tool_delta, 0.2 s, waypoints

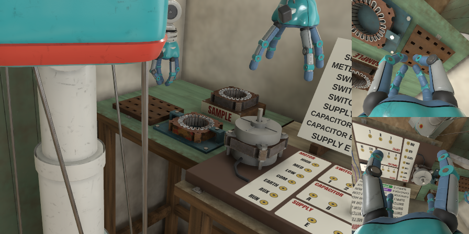R 231 212 781, 0 100 0, -28 0 96, 126, tips 0 -73 123, 72 0 123, 0 72 123, -72 0 123. L -12 405 1213, -1 100 -1, -84 -1 -54, 20, tips 0 16 123, 17 0 123, 0 -17 123, -16 0 123. Base. Camera 534, 2 40 92, 100 -6 0

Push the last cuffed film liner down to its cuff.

done
